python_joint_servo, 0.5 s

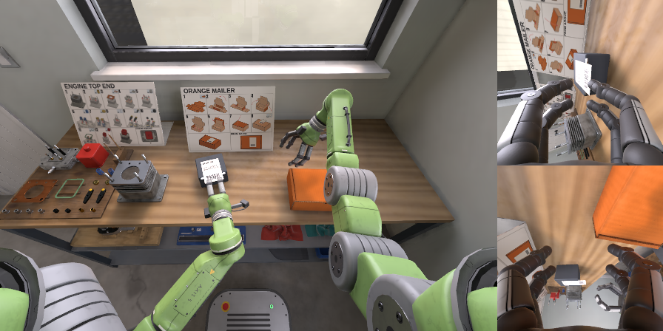R joints 9 37 38 27 88 -145 -136, 625 -169 980, -11 49 -87, -97 -23 0, 84, tips 18 -50 147, 18 50 147, -18 50 147, -18 -49 147. L joints -41 -49 50 101 -39 -76 87, 473 117 973, 90 25 -35, -34 -9 -94, 22, tips 18 19 147, 18 -19 146, -18 -19 147, -18 19 146. Torso joints 727. Base. Head 0 52. Camera 108 0 1567, 62 0 -79, 0 -100 0
right.servo_j([0.162, 0.647, 0.661, 0.475, 1.532, -2.537, -2.374])
right.gripper.move(0.084)
right.move_thumb(0.018, -0.050, 0.147)
right.move_index(0.018, 0.050, 0.147)
right.move_middle(-0.018, 0.050, 0.147)
right.move_ring(-0.018, -0.049, 0.147)
left.servo_j([-0.717, -0.856, 0.873, 1.755, -0.686, -1.319, 1.510])
left.gripper.move(0.022)
left.move_thumb(0.018, 0.019, 0.147)
left.move_index(0.018, -0.019, 0.146)
left.move_middle(-0.018, -0.019, 0.147)
left.move_ring(-0.018, 0.019, 0.146)
torso.move(0.727)
base.move(0.000, 0.000, 0.000)
head.move(-0.002, 0.906)

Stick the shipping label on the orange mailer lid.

right.servo_j([0.162, 0.648, 0.660, 0.474, 1.532, -2.537, -2.374])
right.move_ring(-0.018, -0.050, 0.147)
left.servo_j([-0.702, -0.819, 0.826, 1.711, -0.769, -1.269, 1.568])
left.move_thumb(0.018, 0.019, 0.146)
left.move_ring(-0.018, 0.019, 0.147)
